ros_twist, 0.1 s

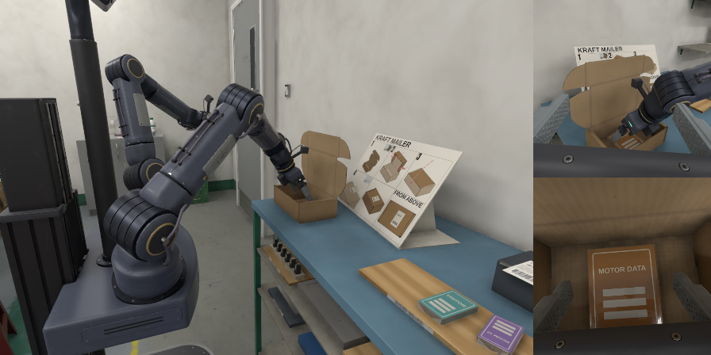R 583 124 59, 52 0 -86, 0 -100 0, 105. L 411 318 302, 76 -64 -7, -64 -77 -2, 110. Base. Camera 104 -805 406, 33 91 -26, 94 -35 0

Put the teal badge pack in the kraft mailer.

right_twist: {linear: {x: -0.005, y: -0.114, z: 0.145}, angular: {x: 0.00, y: 0.00, z: 0.00}}
right_gripper: {position: 0.101}
left_twist: {linear: {x: 0.000, y: 0.000, z: 0.000}, angular: {x: 0.00, y: 0.00, z: 0.00}}
left_gripper: {position: 0.110}
cmd_vel: {linear: {x: 0.000, y: 0.000}, angular: {z: 0.00}}
